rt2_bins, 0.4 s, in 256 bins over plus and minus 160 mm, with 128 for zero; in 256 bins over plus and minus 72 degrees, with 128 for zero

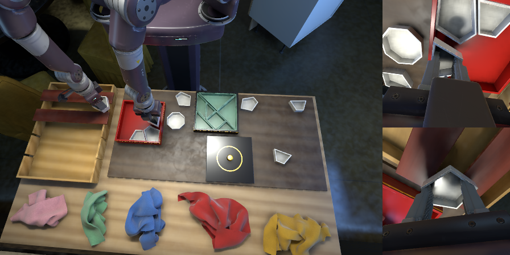R 303 -290 889, 0 0 -100, -71 -71 0, 48. L 355 -51 883, 0 0 -100, -1 -100 0, 24. Base. Camera 664 157 1645, -34 -5 -94, -7 100 -3

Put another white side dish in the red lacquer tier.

0 128 128 128 128 128 128 108 128 128 128 128 128 128 170 128 128 128
